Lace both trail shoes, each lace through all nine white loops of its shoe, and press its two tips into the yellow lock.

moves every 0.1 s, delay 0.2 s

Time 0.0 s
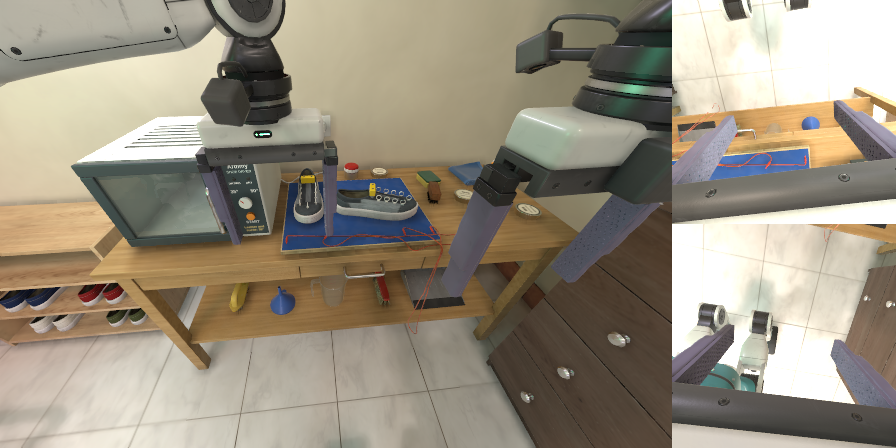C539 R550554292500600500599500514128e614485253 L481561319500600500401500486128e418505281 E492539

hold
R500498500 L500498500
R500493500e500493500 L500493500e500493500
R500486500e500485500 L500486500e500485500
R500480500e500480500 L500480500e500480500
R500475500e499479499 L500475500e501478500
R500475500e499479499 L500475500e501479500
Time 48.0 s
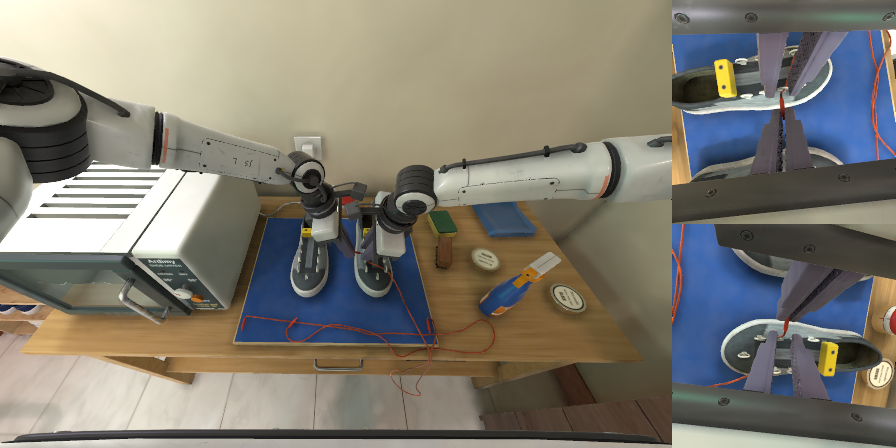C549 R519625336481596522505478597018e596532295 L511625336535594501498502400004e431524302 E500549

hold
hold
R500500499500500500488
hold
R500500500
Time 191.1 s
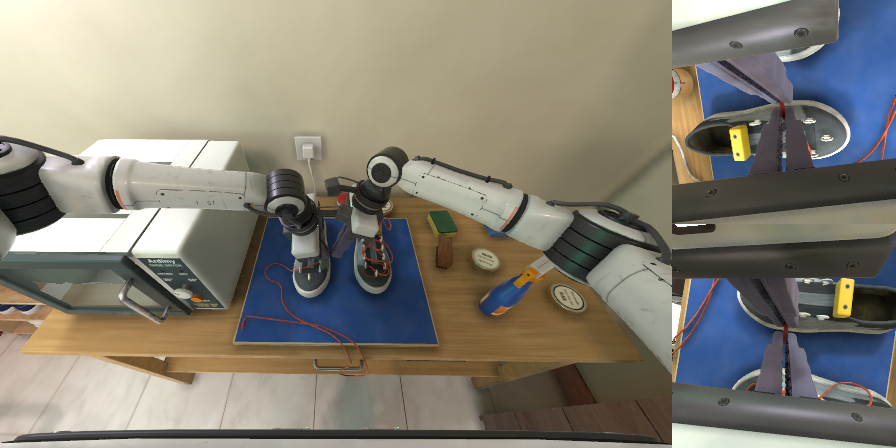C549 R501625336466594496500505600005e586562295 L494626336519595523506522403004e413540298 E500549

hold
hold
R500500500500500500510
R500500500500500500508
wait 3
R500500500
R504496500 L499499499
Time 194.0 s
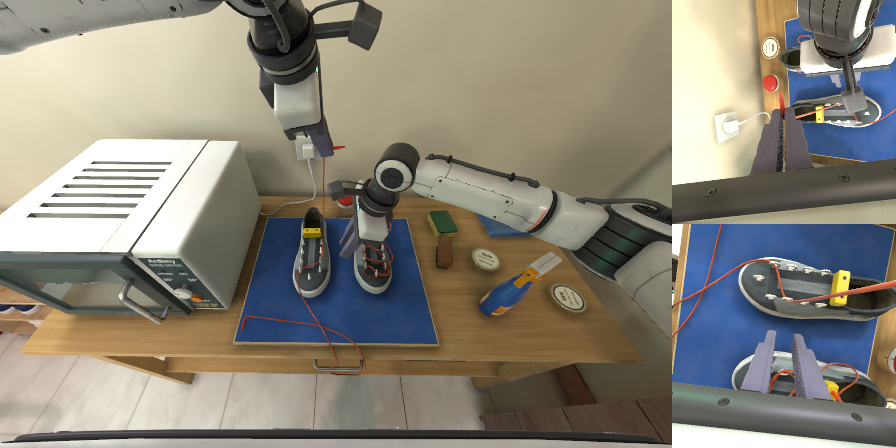C549 R506619334471595508499491600022e592559294 L497559347518588543507543410004e414508294 E500549

hold
hold
hold
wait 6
L501484503502500499500
L503468505504500498500
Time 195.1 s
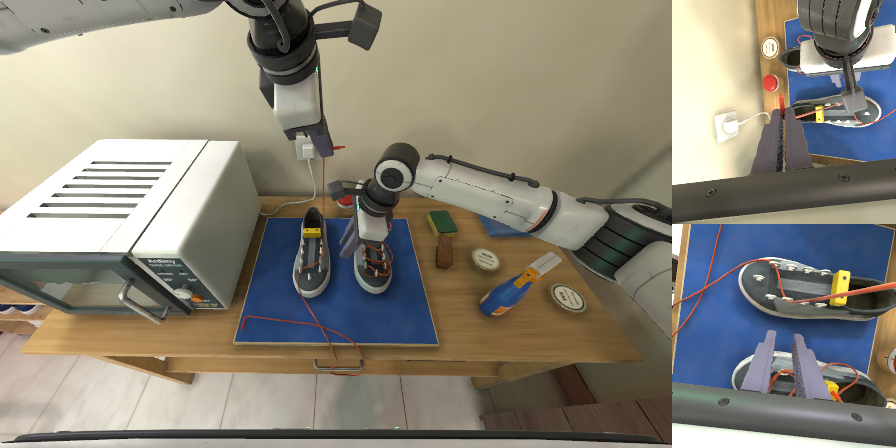C549 R506619334471595508499491600022e592559294 L497559347518588543507543410004e414508294 E500549

L504462506505500498500e504483494
L504463506505500499500
L504464506505500499500
L504463506505500498500
L504463506505500498500
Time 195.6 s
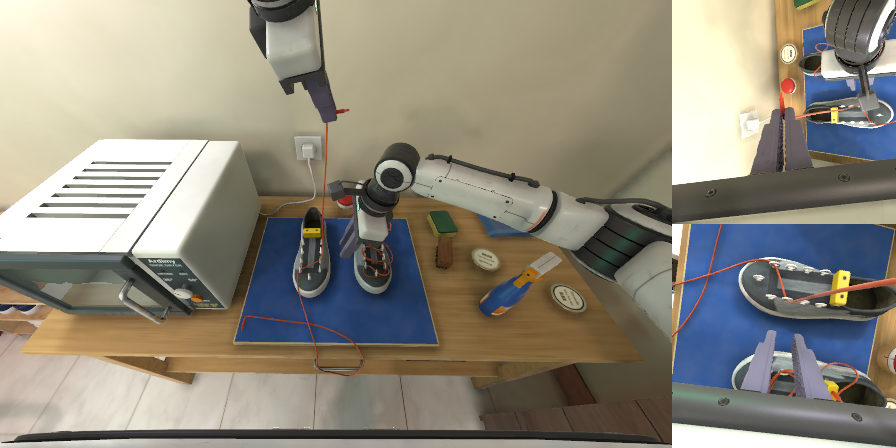C549 R506619334471595508499491600022e592559294 L499539350521584551508550414004e416501291 E500549

L503464506505500498500
L503467505505500498500
L503472504504500498500
L502483503
hold
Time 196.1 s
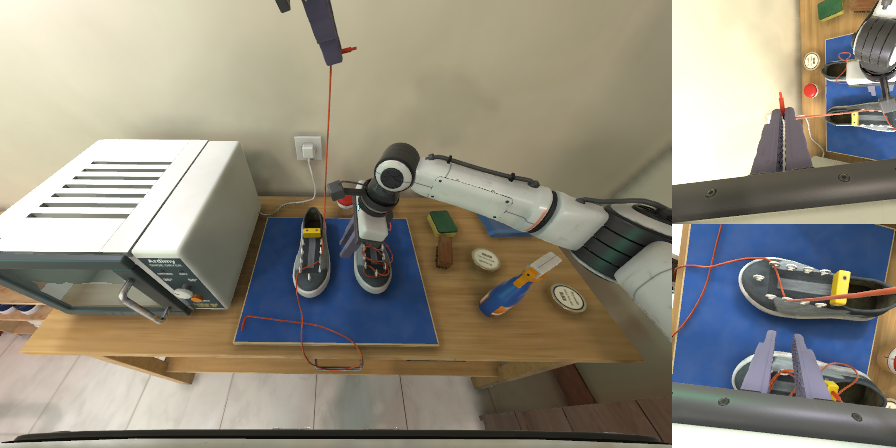C549 R506619334471595508499491600022e592559294 L501522353524579557510556418004e419496289 E500549

hold
hold
hold
hold
hold
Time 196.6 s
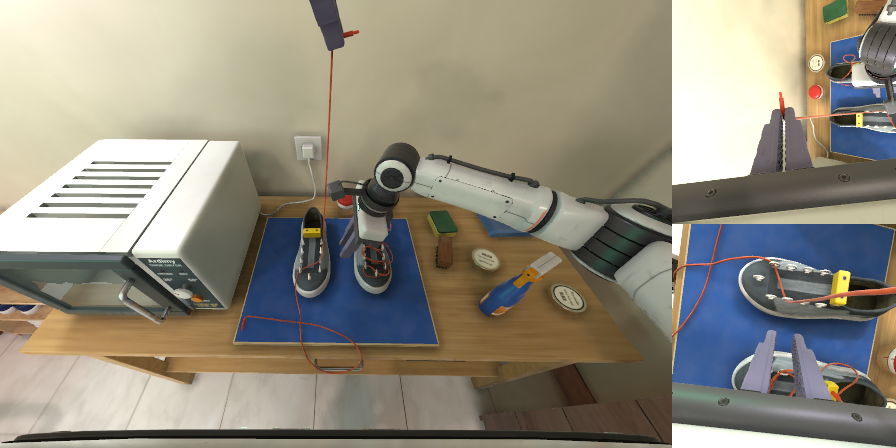C549 R506619334471595508499491600022e592559294 L501519353524578558510557419004e420494288 E500549

hold
hold
hold
hold
hold
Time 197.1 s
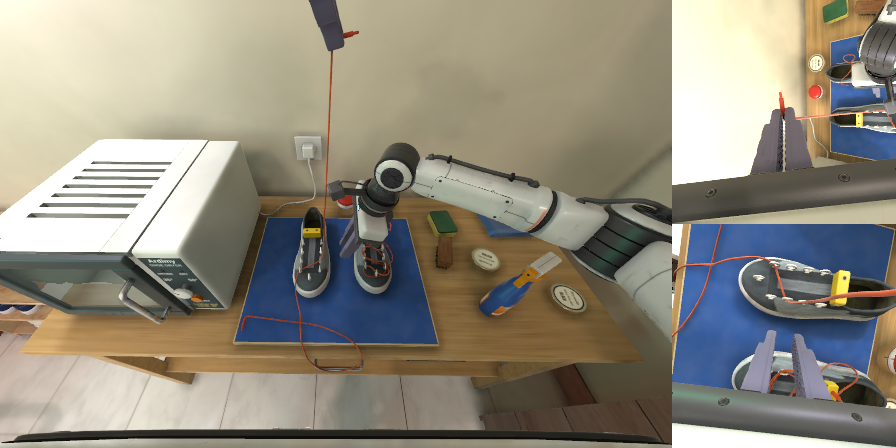C549 R506619334471595508499491600022e592559294 L501519353524578558510557419004e420494288 E500549

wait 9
L474505500497499502500
L448511500494499505500
L437513500492500505500
L439514499492499506500
L441515496492499506500e471507487
L442517492492499506500
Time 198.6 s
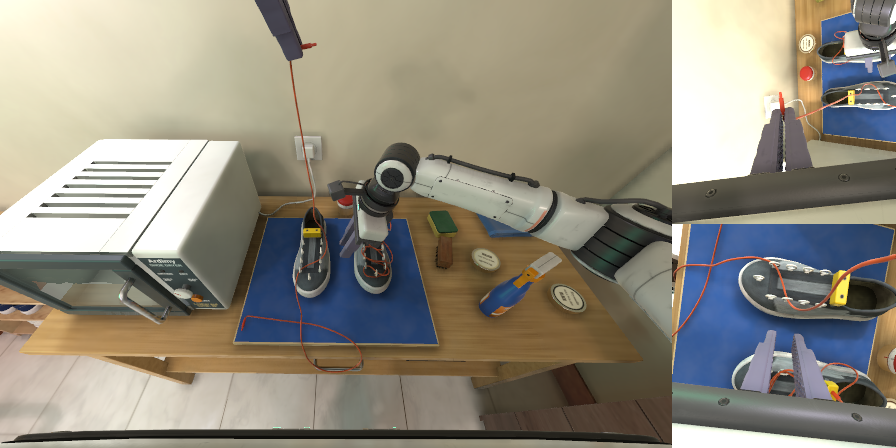C549 R507619334471595508499491600022e592559293 L479524353519584551508550414004e406499285 E500549

L446520484495499504500
L452525477498499502500
L462532471499500501500
L473539470
L490547478501500500500
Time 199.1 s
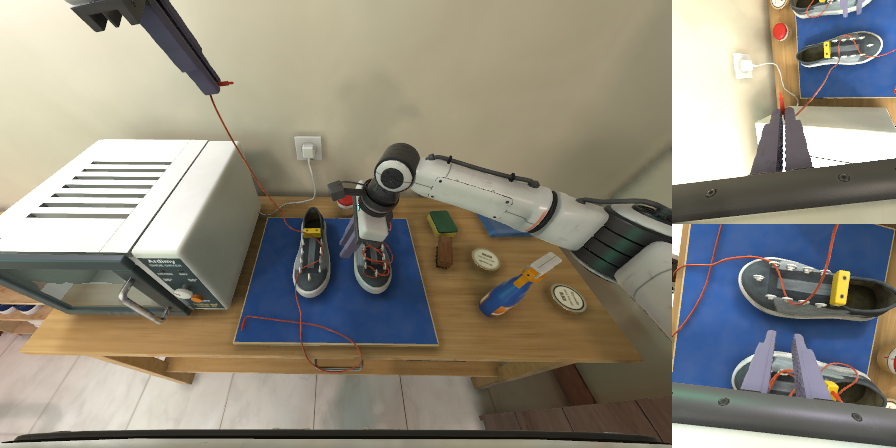C549 R506619334471595508499491600022e592559293 L452534346512589544506544410004e390506276 E500549

L505553489504500499500
L515555500505500499500e493517497
L518554509504500499500
L516550521503500499500
L513547532
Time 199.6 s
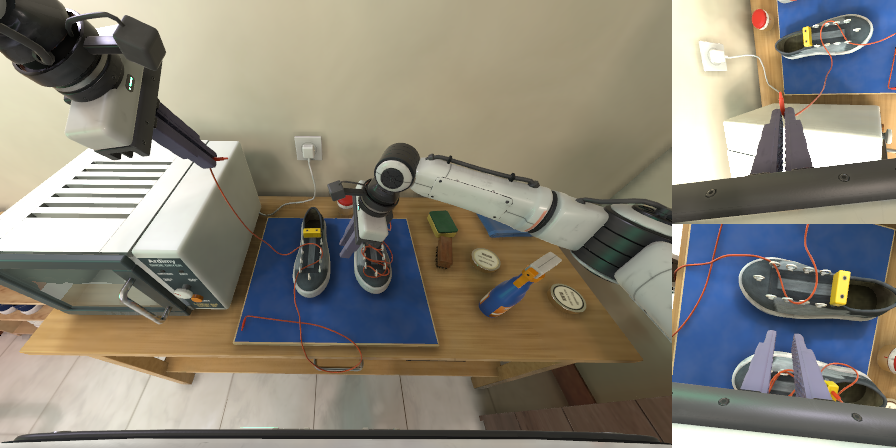C549 R507619334471595508499491600022e592559294 L450564338513586549506549413004e378520268 E500549

L509542540
L507540543500500499500
L508544536499501498500
R498500501500500499500 L510550523498501497500e514518516
R486500505499500495500 L513553504495501495500
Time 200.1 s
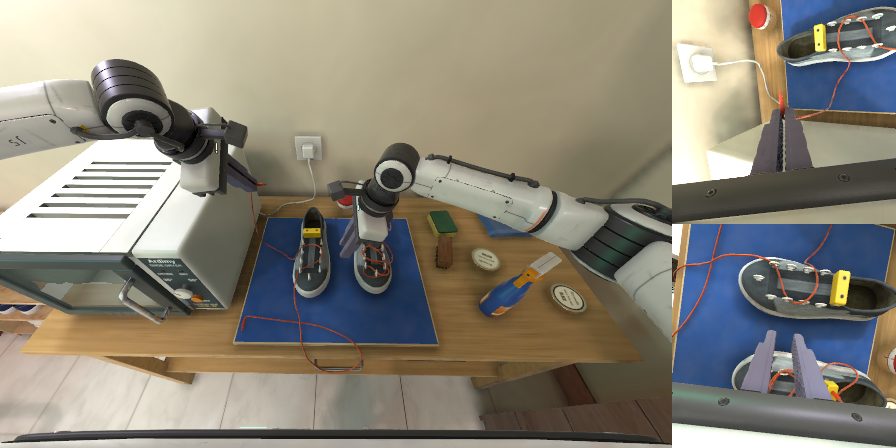C549 R506619334472596508499491600022e592559294 L455586355514586550506549413004e384528278 E500549

R474499509499500491500 L515554487493501493500
R468498511500500489500 L515554478492501492500
R470499511500501488500e445485514 L514551474492501491500
R474503508499501489500 L510544470494502490500
R478507505500501491500 L507536470497501489500
